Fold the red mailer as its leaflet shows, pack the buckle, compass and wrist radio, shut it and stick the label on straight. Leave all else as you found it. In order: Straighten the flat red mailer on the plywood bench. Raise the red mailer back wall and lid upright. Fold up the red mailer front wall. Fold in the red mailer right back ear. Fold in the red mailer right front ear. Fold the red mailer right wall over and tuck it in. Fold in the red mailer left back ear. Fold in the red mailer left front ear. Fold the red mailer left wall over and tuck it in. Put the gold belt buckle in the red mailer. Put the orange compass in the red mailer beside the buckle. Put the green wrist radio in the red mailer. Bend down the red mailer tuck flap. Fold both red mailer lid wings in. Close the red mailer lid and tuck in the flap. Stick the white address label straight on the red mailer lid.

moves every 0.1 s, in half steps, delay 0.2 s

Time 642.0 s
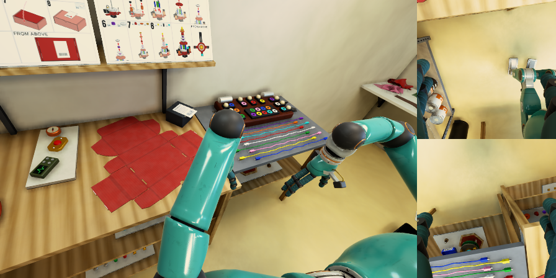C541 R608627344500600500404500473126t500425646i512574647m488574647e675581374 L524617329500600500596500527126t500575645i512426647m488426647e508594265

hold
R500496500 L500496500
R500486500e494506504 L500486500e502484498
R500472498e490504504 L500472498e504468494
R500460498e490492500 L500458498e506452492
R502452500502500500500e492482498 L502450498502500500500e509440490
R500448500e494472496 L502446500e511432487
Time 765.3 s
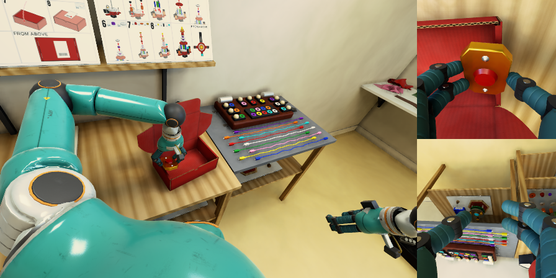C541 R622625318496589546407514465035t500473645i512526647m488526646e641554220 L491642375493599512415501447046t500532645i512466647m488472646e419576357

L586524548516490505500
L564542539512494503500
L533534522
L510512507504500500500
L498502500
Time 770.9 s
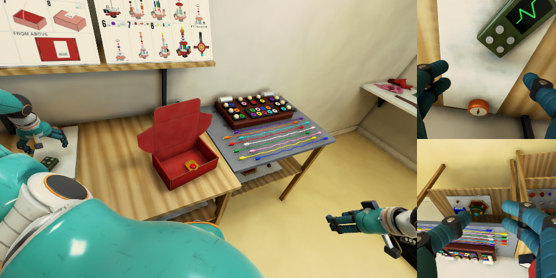C541 R622625317496589546407514465035t500473645i512526647m488526646e641553220 L369651386487596526417504444088t500553645i512448646m488448646e386547314

L458510590514500509500
L458510588514500507500
L462510582512500507500
L477506551508500506500
L493502518
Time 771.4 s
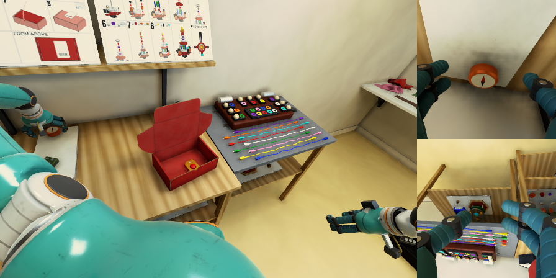C541 R622625317496589546407514465035t500473645i512526647m488526646e641553220 L357653410481591537417505444088t500553645i512448646m488448647e388561327

hold
hold
hold
hold
L493518516t500494500i500506500m500505500
L486534531
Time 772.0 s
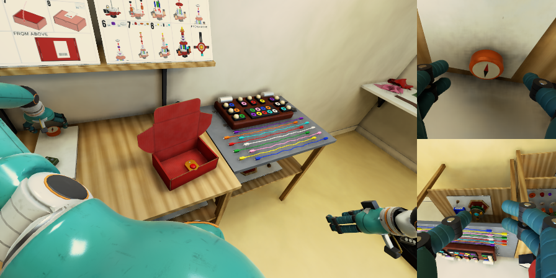C541 R622625317496589546407514465035t500473645i512526647m488526646e641553220 L355654415479589540417505444088t500553645i512448646m488448647e389566330

L489542527i500506500m500505500
L493536512i500506500m500505500
L496520504i500506500m500505500
Lt500499500i500505500m500505500
Lt500497500i500505500m500505500
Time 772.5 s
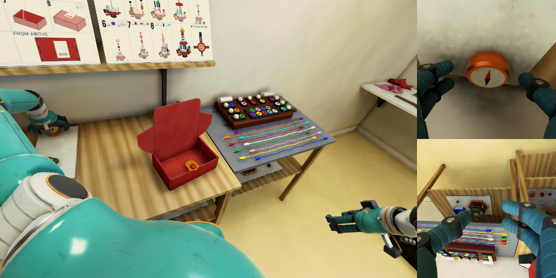C541 R622625318496589546407514465035t500473645i512526647m488526646e641554220 L353661420479590539417505445076t500548645i512454646m488454646e392576336

Lt500496500i500505500m500505500
Lt500496500i500505500m500505500
Lt500495500i500505500m500505500
Lt500495500i500505500m500505500
Lt500495500i500505500m500505500
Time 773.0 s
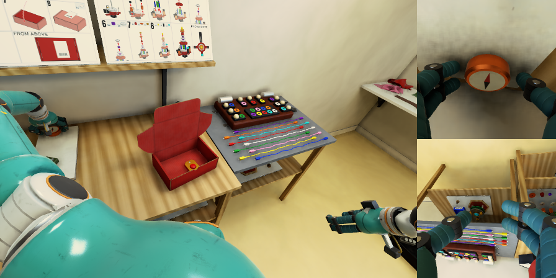C541 R622625317496589546407514465035t500473645i512526647m488526646e641553220 L352662420479589540417505445066t500544645i512462646m488461646e393577336

Lt500495500i500505500m500505500
Lt500495500i500505500m500505500
Lt500495500i500505500m500505500
Lt500495500i500505500m500505500
Lt500501500i500499500m500505500
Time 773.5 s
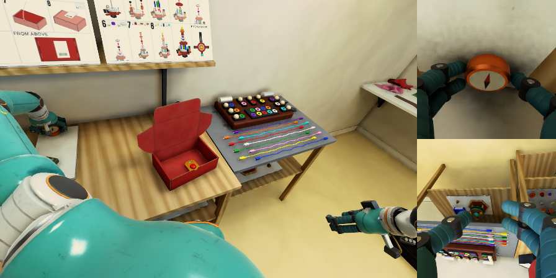C541 R622625317496589546407514465035t500473645i512526647m488526646e641554220 L352662420479589540417505445052t500537645i512469646m488468647e393577336

Lt500497500i500502500m500502500
L500500500t500491499i500506499m500505499
Lt500484497i500511498m500509498
Lt500484496m500510497
Lt500484496i500512497m500512497
Li500513497
L500500500
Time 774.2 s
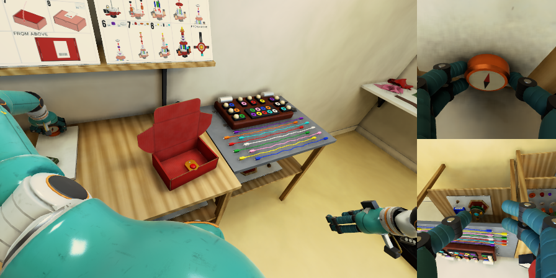C541 R622625317496589546407514465035t500473645i512526647m488526646e641554220 L352662420479589540417505445046t500534645i512470647m488471646e393577336

hold
L502494498
L507470486
L514446467498500498500
L531452434492500496500
L545474406488500493500
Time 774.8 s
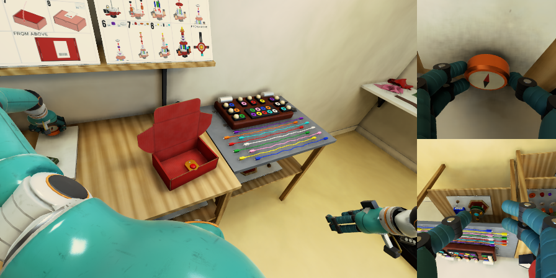C541 R622625318496589546407514465035t500473645i512526647m488526646e641554220 L353658418479590539417505444045t500533645i512470647m488472646e392573335

L551486393486500491500
L551488391484500491500
L557488395484500493500e491444442
L567488403486502493500
L584488420488504493500
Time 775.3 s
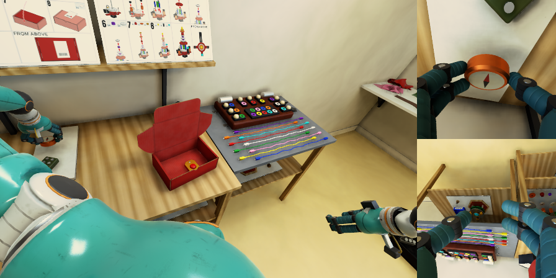C541 R622625317496589546407514465035t500473645i512526647m488526646e641554220 L366652392485595529417504444045t500533645i512470647m488472646e386552319

L597488435488504495500
L610490452490506495500
L614490464492508496500
L617488468494508496500
L617488468494508496500
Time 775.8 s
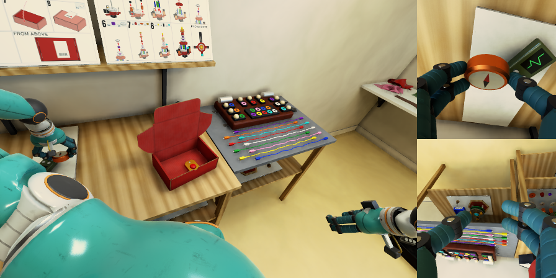C541 R622625317496589546407514465035t500473645i512526647m488526646e641553220 L392649374490598520415502447045t500533645i512470647m488472646e386542309

L617488468494508496500
L617490470492508496500
L617490474492508496500
L617488478492510496500
L617488486490510495500
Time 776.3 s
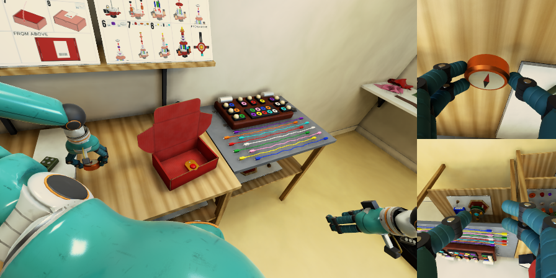C541 R622625317496589546407514465035t500473645i512526647m488526646e641553220 L424646365494599514411501454045t500533645i512470647m488472646e387543312

L620490494488512495500
L620490502490514497500
L619490510492514496500e549568592
L615492526498512498500e563560591
L610494545506510498500
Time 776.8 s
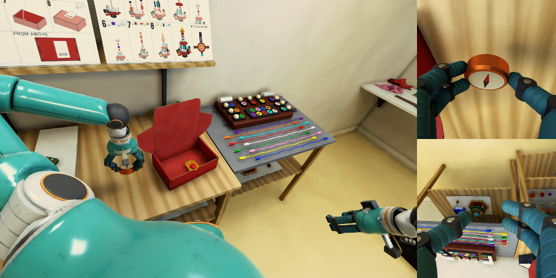C541 R622625318496589546407514465035t500473645i512526647m488526646e641554220 L456643363498600505407500464045t500533645i512470647m488472646e391559330

L601498561516510499500
L594498573522508501500
L590500580524508503500
L586500582526508503500
L586500584528508503500e584522540
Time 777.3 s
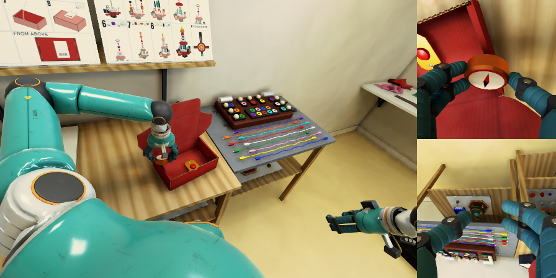C541 R622625317496589546407514465035t500473645i512526647m488526646e641554220 L484642379499599516404503473045t500533645i512470647m488472646e410574352

L584504582526506503500e586518534
L572520575522506503500e577524526
L555536561518506501500e561528517
L530528537512504501500e534520506
L509508514
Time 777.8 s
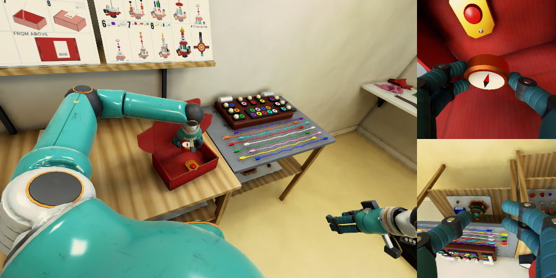C541 R622625317496589546407514465035t500473645i512526647m488526646e641554220 L505645401497593537402505480045t500533645i512470647m488472646e433581363

hold
hold
hold
hold
L500532508
L501564514
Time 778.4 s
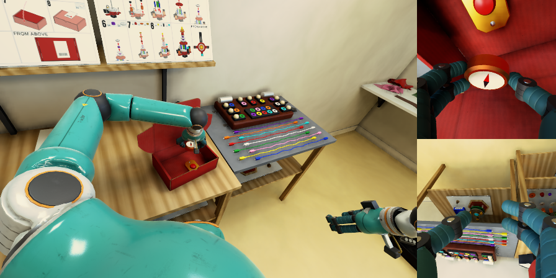C541 R622625318496589546407514465035t500473645i512526647m488526646e641554220 L508647404497592540402505481045t500533645i512470647m488472646e438584364

L501574516
L501564514
L500550510
L500534508
L500516504
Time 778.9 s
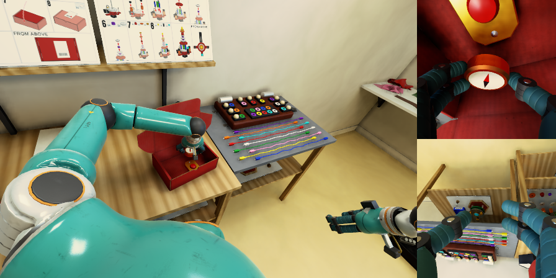C541 R622625318496589546407514465035t500473645i512526647m488526646e641554220 L508661407497592540402505481045t500533645i512470647m488472646e440591363

L500506500
hold
hold
Lt500492499i500507499m500505500
Lt500499500i500501500m500501500
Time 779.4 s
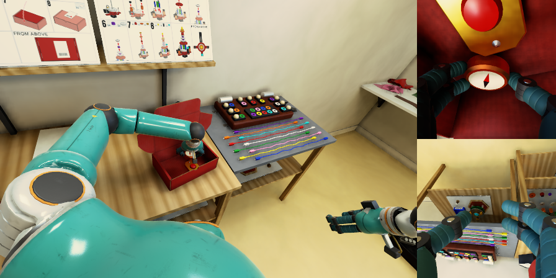C541 R622624317496589546407514465035t500473645i512526647m488526646e641554220 L508666408497591540402505481045t500533645i512470647m488472646e441594363

Lt500502500i500499500m500499500
Lt500503500i500497500m500497500
Lt500503500i500496500m500496500
Lt500507500i500491500m500489500
Lt500515500i500484500m500482500
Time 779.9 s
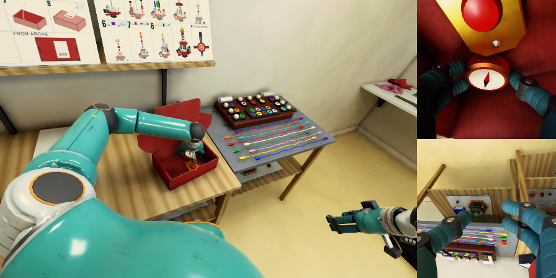C541 R622625317496589546407514465035t500473645i512526647m488526646e641554220 L508666408497591540402505481049t500536646i512468647m488471646e441594363

Lt500514500i500484500m500482500
hold
hold
Lm500497500
Lm500497500
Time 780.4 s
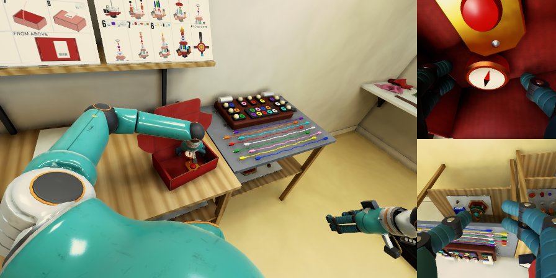C541 R622625317496589546407514465035t500473645i512526647m488526646e641554220 L508666408497591540402505481082t500551646i512451647m488452647e441594363

L500498500
Lm500497500
L500484500
L500458500
L500432498m500498499
L500414490e488450507
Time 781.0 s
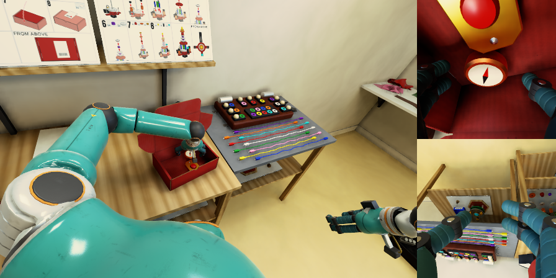C541 R622625318496589546407514465035t500473645i512526647m488526646e641554220 L507663408497591540402505481086t500552646i512449647m488449647e441593363

L485414471494500500500m500500499
L461430446488502501500m500501500
L438456429482504501500
L422482420476506501500
L416498418474506501500
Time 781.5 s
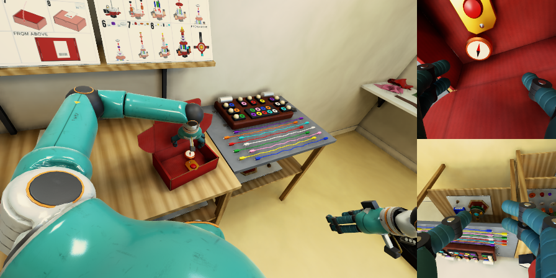C541 R622625318496589546407514465035t500473645i512526647m488526646e641554220 L502643399498593535402504482086t500552646i512449647m488448646e434581363

L416502416474506501500
L416502416474508499500e416464452
L414500418474508499500e419458446
L408502424476508499500e425456438
L401504437482508499500
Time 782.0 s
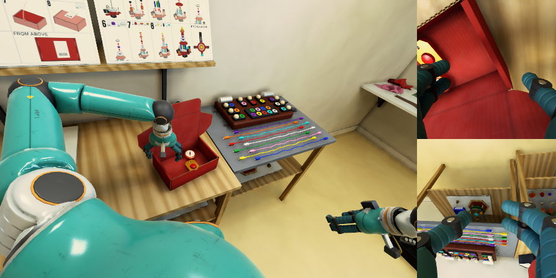C541 R622625317496589546407514465035t500473645i512526647m488526646e641553220 L480642376500599514401501488086t500552646i512449647m488448646e411574353

L392508455490510500500
L385510474496512500500
L381510488502512500500
L382508498504512500500
L382508502506512500500
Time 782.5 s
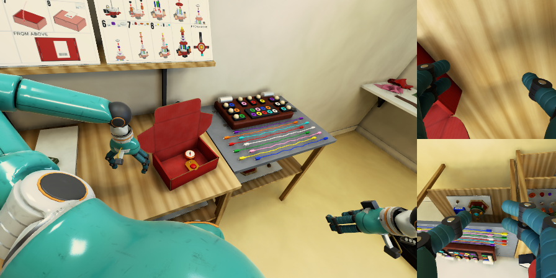C541 R622625318496589546407514465035t500473645i512526647m488526646e641554220 L452643363501600504400501497086t500552646i512449647m488448646e392559331

L380506506506510500500
L380504508506510500500e493456436
L380502512504510500500e495470448
L380500512504508498500e498478458
L380500512504508498500e498486466
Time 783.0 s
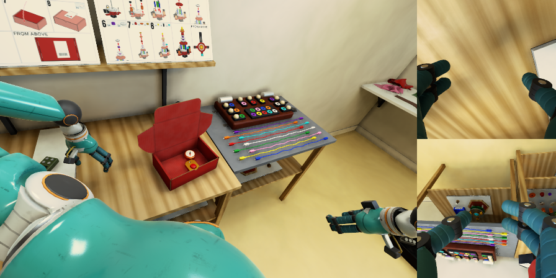C541 R622624317496589546407514465035t500473645i512526647m488526646e641553220 L419645364503600509400502507086t500552646i512449647m488449646e386542310

L382500512506508500500e495494474
L382502512506508500500
L380500512506508500500
L380500512504508500500
L408500511504508502500
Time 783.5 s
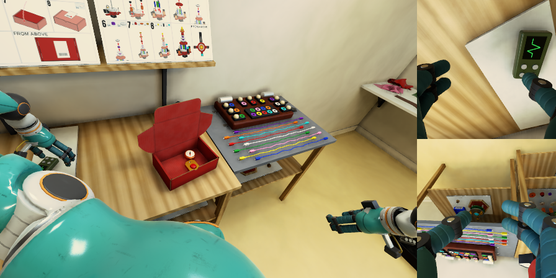C541 R622624317496589546408514465035t500473645i512526647m488526646e641553220 L387645367505599514401503513086t500552646i512449647m488449646e385540302

L456500504
hold
L502500500500500500500
hold
hold
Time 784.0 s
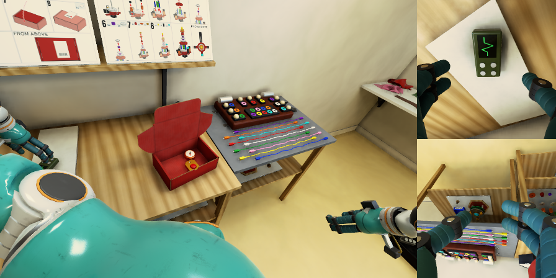C541 R622625317496589546407514465035t500473645i512526647m488526646e641554220 L371645368506599516402503517086t500552646i512449647m488449646e384543302

L502532502500494500500t500495500i500504499m500506500
L502562502500488500500
L502568504500488500500i500504500
L502556504500490500500t500498500i500505500m500505500
L502546502i500506500m500505500
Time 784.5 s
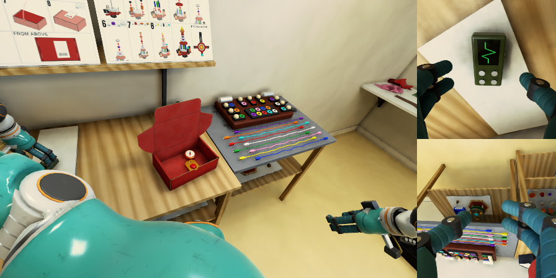C541 R622625317496589546407514465035t500473645i512526647m488526646e641554220 L372653369505599516401503512078t500548646i512453646m488453646e384545305

L500536500t500498500m500505500
L500520502t500497500i500505500m500505500
Lt500496500i500505500m500505500
Li500505500m500505500
Lt500495500i500505500m500505500
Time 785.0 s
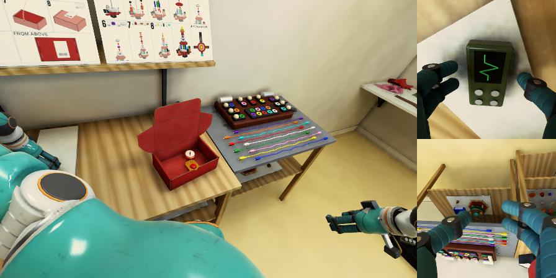C541 R622625318496589546407514465035t500473645i512526647m488526646e641554220 L372663370505599517400503509069t500545646i512459646m488460646e384550312

Lt500495500i500505500m500505500
Lt500495500i500505500m500505500
Lt500495500i500505500m500505500
Lt500495500i500505500m500505500
Lt500495500i500505500m500505500
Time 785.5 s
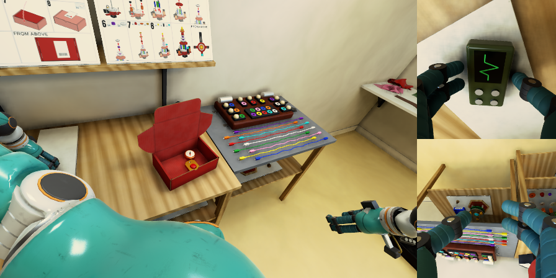C541 R622625317496589546407514465035t500473645i512526647m488526646e641554220 L372663370505599517400503509055t500539646i512467646m488467646e384550312

Lt500495500i500505500m500505500
Lt500495500i500505500m500505500
Lt500499500i500501500m500501500
Lt500494499i500504499m500504499
Lt500488497i500508498m500508498
L500498500t500484496i500511497m500511497
hold
Lt500485496i500512497m500512497
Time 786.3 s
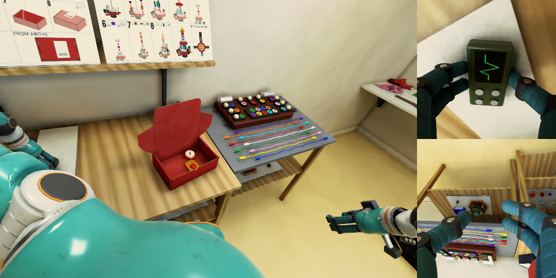C541 R622625317496589546407514465035t500473645i512526647m488526646e641554220 L372663370504599517400503509044t500533646i512472647m488472646e384550312

hold
hold
L508462496
L524430493498502502500
L561436487496504502500
L599464487494504502500
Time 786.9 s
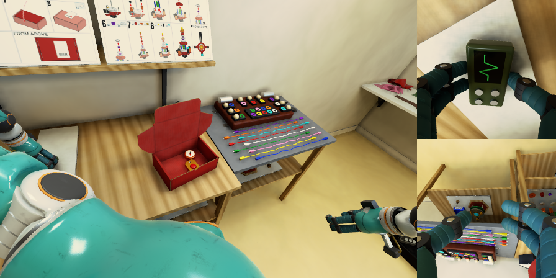C541 R622625318496589546407514465035t500473645i512526647m488526646e641554220 L373657369504599516400503509043t500532645i512472646m488472646e384548310

L618478488494504502500
L622482488494506500500
L621482486494506500500
L622484488494504500500
L620484488492504500500
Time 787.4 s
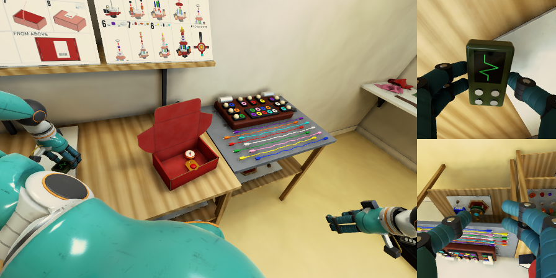C541 R622625318496589546407514465035t500473645i512526647m488526646e641554220 L401648366503599511401501514043t500532645i512472646m488472646e386541305

L622484490492506500500
L622484492494506500500
L622486492494508500500
L622488496494508502500
L622488500496508502500
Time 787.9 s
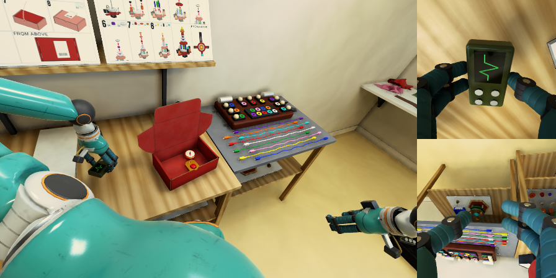C541 R622625317496589546407514465035t500473645i512526647m488526646e641554220 L434644363502600505402501519043t500532645i512472646m488472646e387546315

L623490508498510500500e547564594
L619492518500510498500e559560591
L614492538504510496500
L605496555508510494500
L598498569514510491500
